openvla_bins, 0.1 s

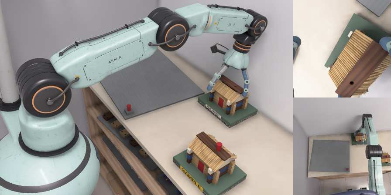R 300 -49 1177, -23 82 53, 82 -13 56, 142, tips 0 -82 147, 67 37 146, -68 39 146. Base. Camera 828, 0 -78 -63

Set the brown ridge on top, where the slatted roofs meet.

128 129 129 128 128 128 227 128 128 128 128 128 128 128 128 128 128 128 128
